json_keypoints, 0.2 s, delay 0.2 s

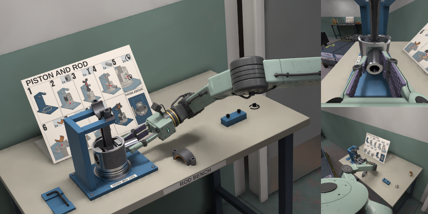R 827 370 837, 41 89 -21, 91 -42 0, 35. Base. Camera -101 1444 1711, 52 -71 -47, -83 -54 -11
{"arm": {"points": [777.8, 263.7, 862.2, 802.3, 381.7, 837.4, 852.2, 358.5, 837.2]}, "base": [0.0, 0.0, 0.000]}

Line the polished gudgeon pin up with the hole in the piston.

{"arm": {"points": [775.1, 255.6, 862.4, 794.0, 376.0, 837.6, 853.4, 349.0, 837.5]}}
